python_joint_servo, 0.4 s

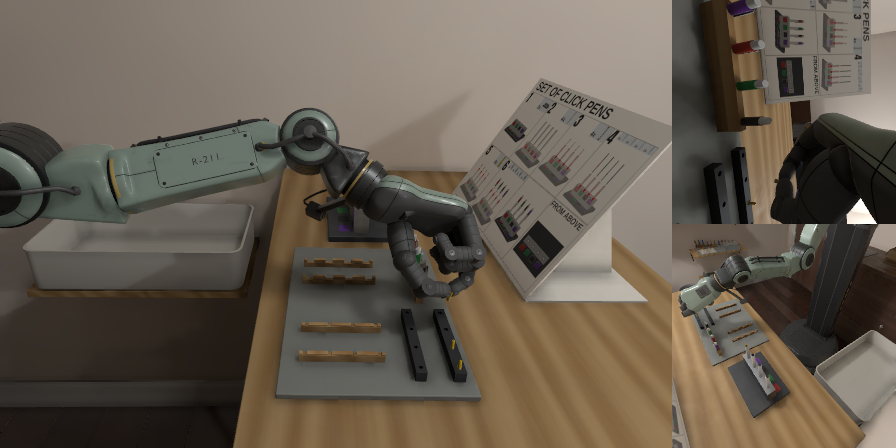R joints 1 27 75 -33 -51 -17, 800 -134 895, 19 -68 -70, 98 19 8, 0, tips 22 46 129, 26 63 131, 8 52 84, -14 49 75. Torso joints 662. Camera 544 -578 1225, 20 88 -43, 98 -21 3
arm.servo_j([0.024, 0.463, 1.306, -0.569, -0.882, -0.303])
arm.gripper.move(0.000)
arm.move_thumb(0.022, 0.046, 0.129)
arm.move_index(0.026, 0.063, 0.131)
arm.move_middle(0.008, 0.052, 0.084)
arm.move_ring(-0.014, 0.049, 0.075)
torso.move(0.662)

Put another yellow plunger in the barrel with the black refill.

arm.servo_j([-0.107, 0.442, 1.409, -0.644, -0.967, -0.301])
arm.move_thumb(0.023, 0.049, 0.128)
arm.move_index(0.026, 0.060, 0.129)
arm.move_middle(0.008, 0.052, 0.085)
